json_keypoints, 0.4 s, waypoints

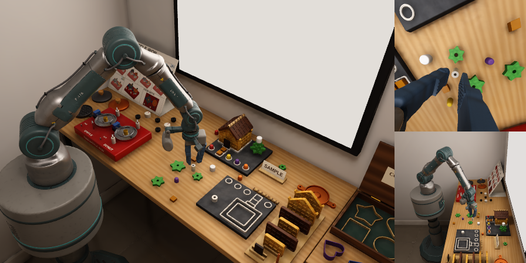R 522 -206 63, -1 1 -100, -84 55 1, 24. Base. Camera -216 -1058 1139, 52 57 -63, 74 -67 0
{"arm": {"points": [522.5, -207.7, 183.2, 540.0, -218.6, 62.9, 503.0, -194.3, 63.4]}, "base": [0.0, 0.0, 0.000]}

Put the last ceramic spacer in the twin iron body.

{"arm": {"points": [525.0, -202.9, 137.3, 541.3, -216.5, 17.1, 506.6, -189.1, 17.4]}}
